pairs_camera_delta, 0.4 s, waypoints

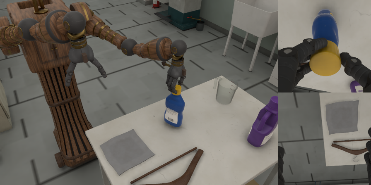R -219 -63 952, 2 77 64, 87 -33 37, 126, tips 0 -75 145, 23 74 147, 0 74 147, -23 74 147. L 194 -26 1237, 3 79 61, 75 -42 51, 41, tips 0 32 144, 23 -5 146, 0 -27 147, -23 -23 146. Camera 1049, -2 -77 -64

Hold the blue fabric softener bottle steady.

R: position x=-1 y=+13 z=+5 rotation rx=+2.6 ry=+3.4 rz=+1.4 grip=-15 thumb thumb_x=+0 thumb_y=+12 thumb_z=+0 index index_x=+0 index_y=-12 index_z=+0 middle middle_x=+0 middle_y=-12 middle_z=+0 ring ring_x=+0 ring_y=-12 ring_z=+0 | L: position x=-4 y=-10 z=-15 rotation rx=-0.1 ry=-2.3 rz=-2.1 grip=-15 thumb thumb_x=+0 thumb_y=-30 thumb_z=-11 index index_x=+0 index_y=+6 index_z=-3 middle middle_x=+0 middle_y=+21 middle_z=-7 ring ring_x=+0 ring_y=+21 ring_z=-8
